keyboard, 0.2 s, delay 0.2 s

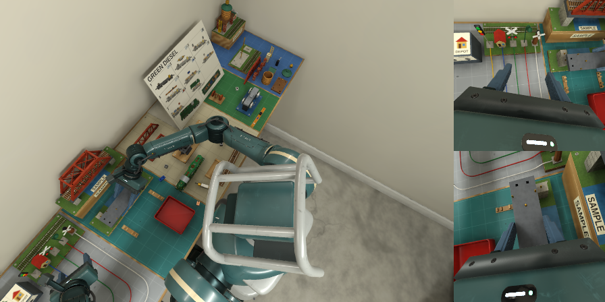R -291 974 233, -32 78 -55, -87 0 50, 55. L -383 906 -1, -44 76 47, 73 1 68, 70. Base. Camera 1057, 10 90 42, 99 -11 0

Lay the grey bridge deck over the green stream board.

R> a9 f1 w5 x6
